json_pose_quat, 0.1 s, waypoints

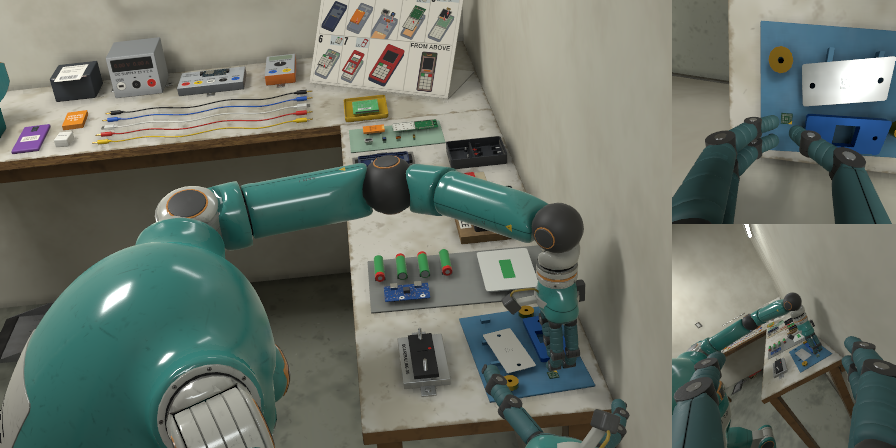R 442 -342 282, 31 95 -7, 85 -31 -42, 126, tips 0 -75 146, 12 74 147, -12 74 147. L 597 -26 47, 0 -1 -100, 12 99 -1, 10, tips 0 14 145, 12 -13 147, -12 -13 146. Base. Camera 100 -1040 995, 15 84 -52, 97 -24 -11
{"right": {"position": [0.442, -0.342, 0.282], "rotation": [0.511, -0.670, -0.292, -0.452], "gripper": 0.126, "thumb": [0.000, -0.075, 0.146], "index": [0.012, 0.074, 0.147], "middle": [-0.012, 0.074, 0.147]}, "left": {"position": [0.597, -0.026, 0.047], "rotation": [0.002, 0.058, 0.998, -0.004], "gripper": 0.010, "thumb": [0.000, 0.014, 0.145], "index": [0.012, -0.013, 0.147], "middle": [-0.012, -0.013, 0.146]}, "base": [0.000, 0.000, 0.000]}

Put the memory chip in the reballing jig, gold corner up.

{"left": {"position": [0.597, -0.026, 0.032], "rotation": [0.003, 0.059, 0.998, 0.002], "thumb": [0.000, 0.014, 0.146]}}
